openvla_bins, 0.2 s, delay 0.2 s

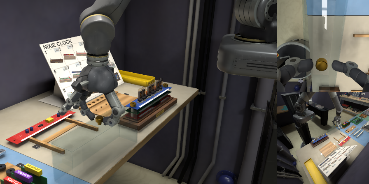R -117 86 880, -3 93 36, -84 -22 49, 36, tips 0 -31 157, 30 120 161, 0 28 160, -30 120 161. Base. Camera 541, 3 -93 -36

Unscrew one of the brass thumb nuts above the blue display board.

133 111 132 128 136 131 47 128 132 127 128 126 130 128 123 126 128 126 130 128 128 128
